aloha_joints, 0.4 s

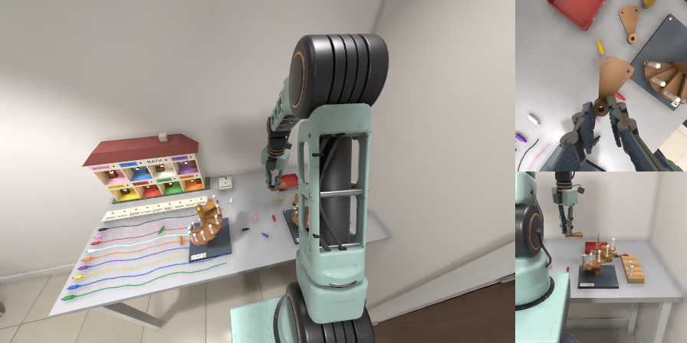R joints 6 26 -1 106 0 47 31, 499 -55 182, 1 0 -100, -62 -78 0, 20. Torso joints 385. Base. Camera 2 118 729, 73 -15 -67, -21 -98 0
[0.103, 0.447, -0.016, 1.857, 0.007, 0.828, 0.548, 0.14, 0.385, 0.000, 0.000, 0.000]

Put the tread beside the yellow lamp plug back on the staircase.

[0.181, 0.280, -0.041, 1.855, 0.012, 1.005, 0.435, 0.00, 0.385, 0.000, 0.000, 0.000]
